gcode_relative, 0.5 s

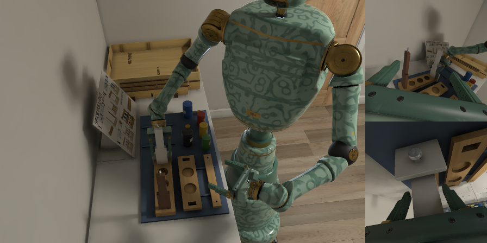R 349 -334 117, 55 44 -71, -63 78 0, 68. L 454 20 330, 0 -99 -11, -100 0 -1, 110. Base. Camera 1071 305 1250, -58 -41 -70, -55 84 -3

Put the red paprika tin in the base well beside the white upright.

T1 G91 G1 X-8.8 Y-7.7 Z11.8
